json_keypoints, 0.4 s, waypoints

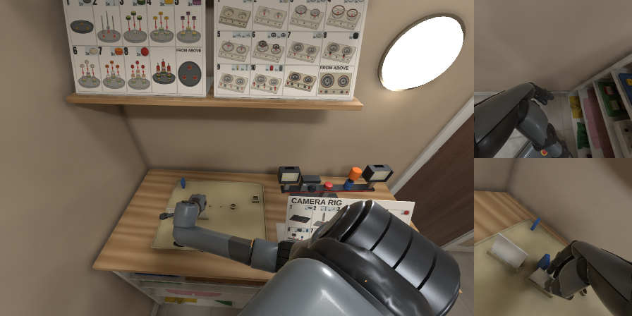R 557 -196 952, 6 -5 -100, 73 -68 7, 10, tips 17 34 124, 25 61 125, 6 60 125, -13 40 67. L 245 303 725, 26 -76 -60, -49 -64 59, 96, tips 17 13 122, 29 -106 123, 6 -107 125, -18 -107 121. Base. Head -40 42. Camera 114 -54 1656, 57 -48 -67, -64 -77 0
{"right": {"points": [550.5, -190.2, 1072.0, 546.1, -185.6, 951.2, 568.2, -206.2, 953.4], "thumb": [16.9, 33.5, 123.8], "index": [24.7, 60.6, 124.8], "middle": [5.6, 60.0, 124.5], "ring": [-13.1, 40.3, 67.2]}, "left": {"points": [214.0, 394.2, 796.9, 216.6, 266.3, 759.4, 273.9, 340.2, 690.8], "thumb": [16.9, 12.7, 121.9], "index": [29.1, -106.0, 123.5], "middle": [5.6, -106.9, 124.6], "ring": [-18.0, -107.0, 121.0]}, "base": [0.0, 0.0, 0.000], "head": [-0.697, 0.732]}

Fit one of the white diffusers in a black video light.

{"right": {"points": [550.4, -190.3, 1072.0, 549.7, -189.2, 951.6, 564.3, -202.8, 953.1], "thumb": [16.9, 41.0, 123.9], "index": [23.5, 51.9, 124.9], "middle": [5.6, 52.4, 124.7], "ring": [-13.1, 40.2, 67.2]}, "base": [0.0, 0.0, -0.001]}
